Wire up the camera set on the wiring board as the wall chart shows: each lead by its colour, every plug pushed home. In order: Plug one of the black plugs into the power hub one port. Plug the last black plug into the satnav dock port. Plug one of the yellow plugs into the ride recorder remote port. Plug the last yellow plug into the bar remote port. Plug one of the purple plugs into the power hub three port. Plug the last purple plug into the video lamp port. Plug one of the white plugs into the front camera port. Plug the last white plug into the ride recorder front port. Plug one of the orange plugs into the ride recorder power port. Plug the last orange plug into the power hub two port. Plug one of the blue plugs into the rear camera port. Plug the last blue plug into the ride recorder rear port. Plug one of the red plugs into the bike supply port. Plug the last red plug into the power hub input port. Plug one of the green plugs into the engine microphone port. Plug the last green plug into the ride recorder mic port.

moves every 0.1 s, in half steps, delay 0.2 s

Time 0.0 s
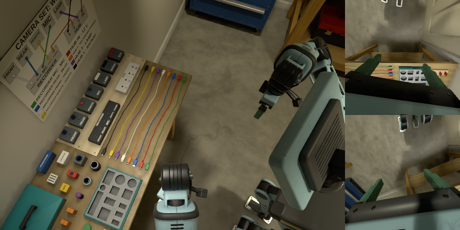C566 R591733366501600500445501416110e639713414 L504734286501600500446500416110e514712217

hold
R500496500 L500496500
R500486500e503484499 L500484500e499494504
R501472498e505470496 L500470500e501480503
R501462498e505462496 L501462498e504466501
R502452501502500501500e502460494 L503452499502500501500e504460501
R500450500e503456495 L502448501e506456502
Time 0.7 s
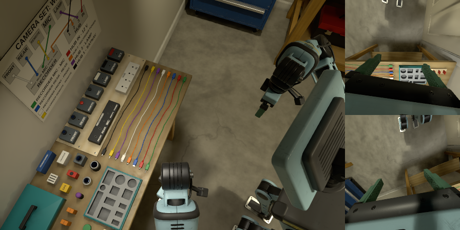C566 R592728366501600500445500416110e639708413 L504729285501600500446500416110e515708217

R500460500e505462496 L500460500e504460501
R500462500e505462496 L500464500e504462501
R500458500e505460496 L500458500e506458502
R501462498e505462496 L500460500e506460502
R501464498e505464496 L500462500e504462501
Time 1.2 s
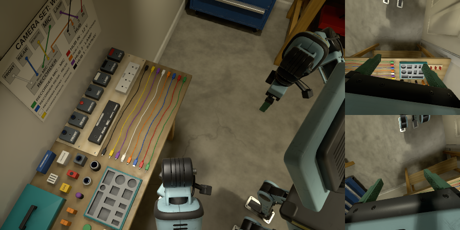C566 R592715366500600501445501416110e640696412 L504716286500600501446501416110e516696218

R500460500e508460496 L500460500499500502500e506460499
R500460500501500503500e508460496 L500462500e507460500
R500466500e508464496 L501466498e506464499
R500460500e507460493 L501460498502500501500e507460500
R500460500e508460491 L500458500e508460498
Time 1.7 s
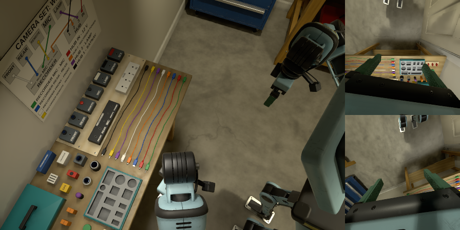C566 R592705366499600501445500416110e642686411 L504705285500600500446500416110e518686218

R500462500e507460490 L500460500e510460502
R500460500e508458489 L500458500e512456504
R500464500e511460488 L499466502498500499500e514462505
R499478502499500497500e512466489 L499482502e514470505
R496494502e510480492 L496496502499500497500e510482502
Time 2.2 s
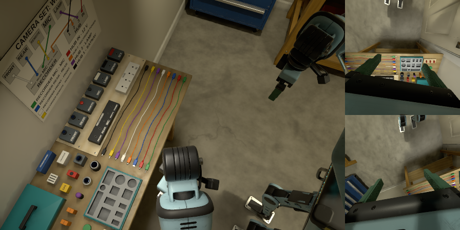C566 R592694366499600501445500416110e644675408 L504694285499600501446500416110e521674218

R496504502498500499500 L496506502499500497500
hold
R500496500500500500500
hold
hold
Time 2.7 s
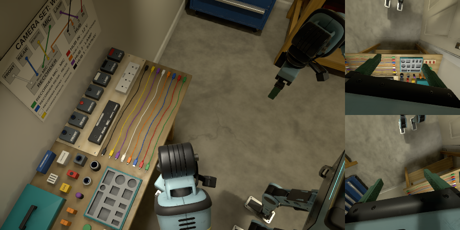C566 R591694366501600500445500416110e646673407 L503695286501600500446501416110e522673219

B501500500
B507498502
B516496504
B525494507
B532493509
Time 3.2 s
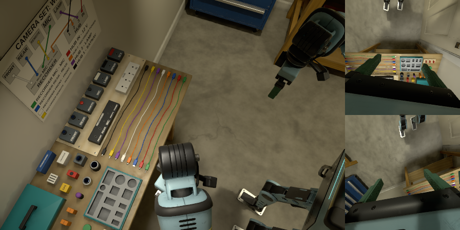C566 R589693367500600500446501416110e643672409 L502694286501600500446501416110e521672220

B540491511
B547489513
B553488514
B557487516
B562486517
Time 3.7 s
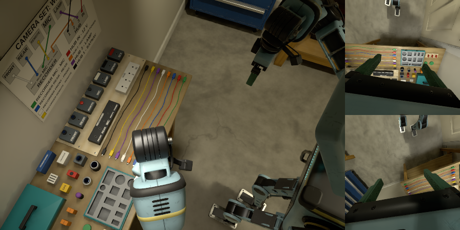C566 R569693382501600500450500414110e620672426 L485694297501600500450501413110e507672231

B565485518
B567485518
B567485518
B567485518
B566485518
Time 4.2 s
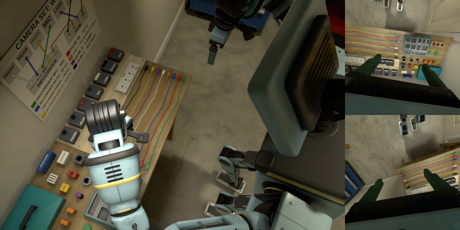C566 R535693402501600500456500410110e584672449 L457694312501600500456501410110e484672248

B564485518
B560486517
B555487515
B550489514
B544490512
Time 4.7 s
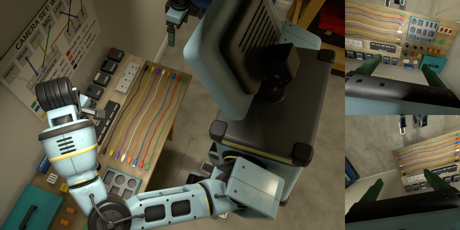C566 R502693420501600500461500408110e548672470 L430694325501600500462500407110e461672262

B536492510
B529493508
B520495506
B512497503
hold
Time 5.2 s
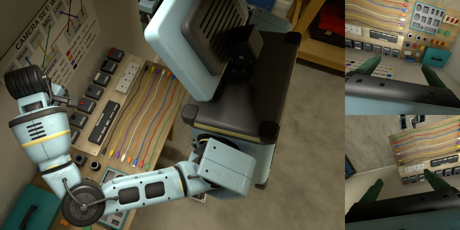C566 R483693428501600500465500406110e528672480 L415695331501600500465500406110e449672269

hold
R501504498500504500460 L504504501500496500460 B500500500
R497510501500510500460e508492503 L507510505500490500460e503494495
R491520503500520500460e514484505 L508520510500480500460e505490489
R489526502500528500460e515482506 L511526512500474500460e506488487
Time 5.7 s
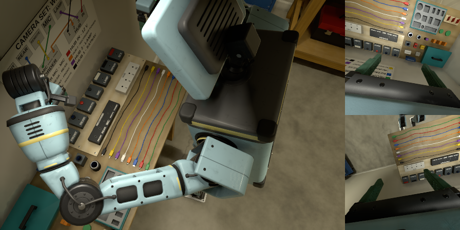C566 R483694428501600500462501408096e527672481 L416695331501600500469500405095e448672269

R489532502500532500460e517482504 L516532511500468500460e505490489
R489532502501534503460e518478503 L518532513500464500460e507488490
R486536503501536503471e510488502 L517534514500464500460e506490492
R486540503500538500500 L517538514500464500466e502500494
R486538503500538500500 L516536516502464501500e498506499
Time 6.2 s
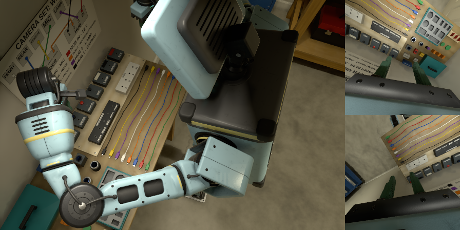C566 R479703429500600501436501423024e531667482 L419704335501600500499500400043e449669267

R487534501499536502500 L516534516502464501500
R487538501499536502500 L518536513500464500500
R487536501500536500500 L518536513500464500500
R487536501500536500500 L519536515501464498500
R486538503500536500500 L516536516501464498500
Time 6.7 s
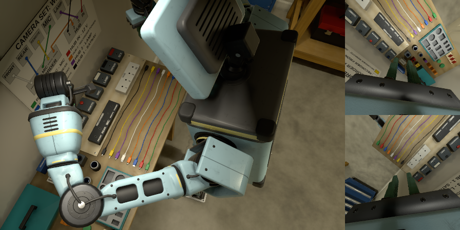C566 R476712429500600500415500447024e530670482 L424713338500600500529500404023e449671267

R487538501499536502500 L516536516500462500500
R487536501499536502500 L517536514500462500500
R487536501500536500500 L519536515500464500500
R486536503500536500500e494506498 L519536515500464500500
R487538501500538500500 L517536514500464500500e498506503
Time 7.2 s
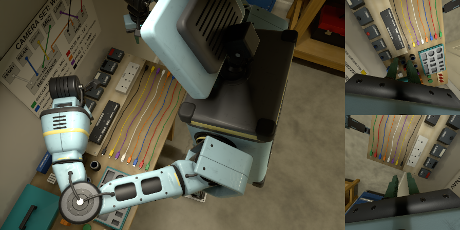C566 R472723430501600500401501483024e528675482 L429724343500600500563500423023e448675268

R487536501502538501500 L518536513500464500500
R487536501501536503500e494524501 L519532515502464501500
R489538502499536502500e493530500 L517538514500464500500
R489534502500534500500 L515534513500466500500e495522511
R489526502500528500500 L514526512500472500500
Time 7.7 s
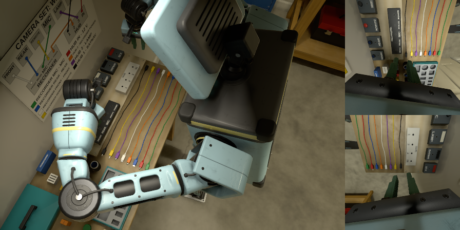C566 R469734430500600500402500518024e526679481 L434734347500600500586500449023e446678271

R493524500500520500500 L510522510500478500500
R496514499499514502500 L507514507502486501500
R497506501 L503506502502494501500
R500502500500502500500 L501502498500498500500
L500500500
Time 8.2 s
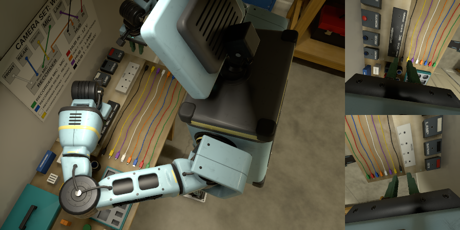C566 R467739430500600500406500535024e525682481 L436739349500600500594500465023e446681272

hold
R500500500500500500495 L500502500500500500476
R502502501503500499500 L498514492
R502506501504500498500 L497530483
R502512501507500497500 L492552473
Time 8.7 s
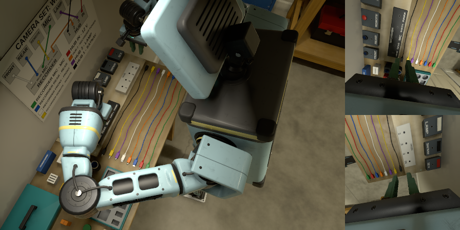C566 R467739430500600500407500536024e524682480 L436739349500600500594500465010e446681272

R503516502509500497500 L491570464
R504520501509500497500 L491582457
R504520501509500497500 L490582459500498500500
R506518502509500497500 L490582459
R505518503509500497500 L490578462e510528475
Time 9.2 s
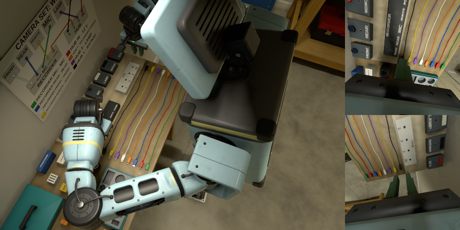C566 R468744431503600508406500535019e522683479 L434759339500600500594500466000e448691264

R503520502511500495500 L494572469e509522484
R503520502511500495500 L495560479500500500500
R503518502509502497500 L495540489
R506522502508502496500 L501528496
R506518502509500497500 L504512501
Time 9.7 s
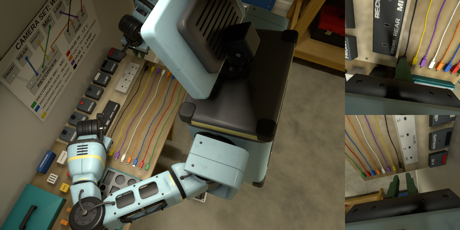C566 R469749431507598518407500536019e518684476 L432777331500600499594499466000e450697260

R506518502511500495500 L508506498
R506520502511500495500 L513504495
R503520502509500497500 L516502494
R503520502509500497500 L512494496496500499500
R506520502511500495500 L506482499492500502518
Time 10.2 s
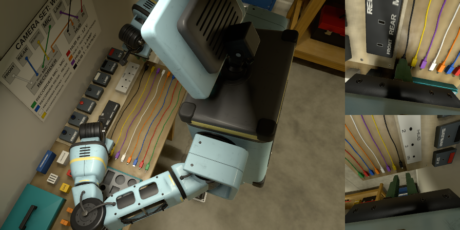C566 R471754432511596527407501536019e515686473 L434778331500600500594500466000e451698259

R506518502509500497500 L501472506484500506500
R503518502509502497500 L500468510476500510500
R505520503509502497500 L502468511470500511500
R505520503511500495500 L502470511468500512500
R503518502511500495500 L499472512465500512500
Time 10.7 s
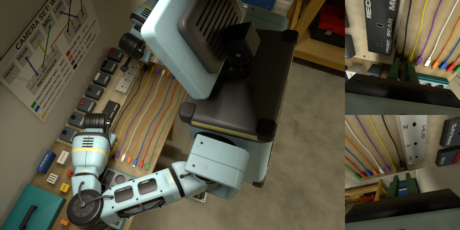C566 R472759432514593534407501537019e512687470 L435772332495599485594500466018e448696265

R504518501509500497500 L499472512468500512500
R504514501507500497500 L500478510474498509500
R503510499504500498500 L501484506483500507500
L501492503491500503500
hold
